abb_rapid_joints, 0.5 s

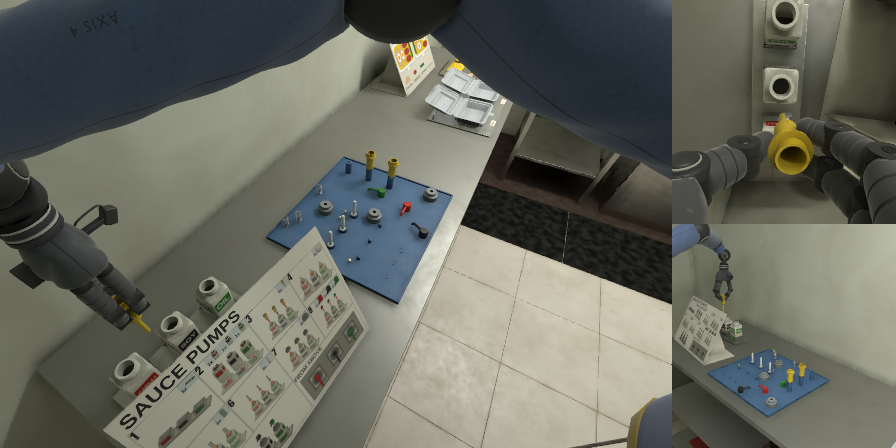R joints 111 -6 -124 57 -74 40 -29, 909 129 254, -8 -2 -100, -100 -1 8, 13, tips 0 -18 176, 15 19 178, -15 17 178. Torso joints 725. Base. Camera 479 161 729, 35 -58 -74, -85 -52 1
MoveAbsJ [111.0,-6.2,-123.6,57.4,-74.3,40.0,-29.2], vmax, fine, tool0;
g_MoveTo 13.1;
Set_thumb [0.0,-17.6,176.4];
Set_index [15.2,19.4,177.8];
Set_middle [-15.2,16.7,177.9];
Set_torso [725.4];
Set_base [0.0,0.0,0.0];

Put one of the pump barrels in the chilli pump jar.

MoveAbsJ [108.5,-12.9,-124.7,49.7,-74.6,41.8,-29.4], vmax, fine, tool0;
g_MoveTo 0.0;
Set_thumb [0.0,-8.7,173.3];
Set_index [15.2,12.7,175.7];
Set_middle [-15.2,10.0,175.8];
